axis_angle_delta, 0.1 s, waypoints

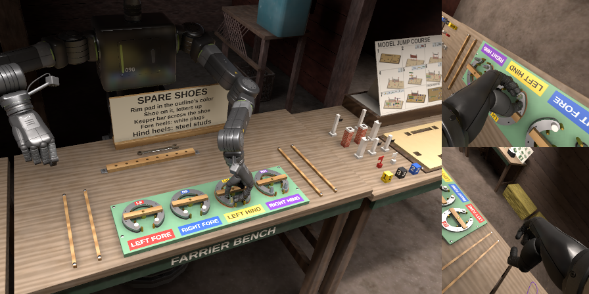R 524 -357 301, 0 1 -100, 94 35 0, 10, tips 17 29 106, 17 65 108, 7 43 74, -10 40 66, -22 39 59. L 580 168 60, -13 -35 -93, -34 -86 38, 18, tips 15 -30 125, 23 -63 125, 7 -63 126, -10 -41 66, -21 -39 59. Base. Camera 1366 -294 920, -72 37 -59, 41 91 7

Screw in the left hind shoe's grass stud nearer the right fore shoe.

right position: 0.0 0.1 0.0; rotation: -0.25 -0.09 0.96 0.5; gripper: 1.0; thumb: 0.0 0.0 0.0; index: 0.0 0.0 0.0; middle: 0.0 0.0 -0.1; ring: 0.0 0.0 0.0; little: 0.0 0.0 0.0
left position: -0.1 -0.1 -0.1; rotation: 0.00 0.00 1.00 43.3; gripper: 1.8; thumb: 0.0 0.0 0.0; index: 0.1 0.1 0.0; middle: 0.0 0.0 0.0; ring: 0.0 0.0 0.0; little: 0.0 0.0 -0.1
base: 0.0 0.0 0.0
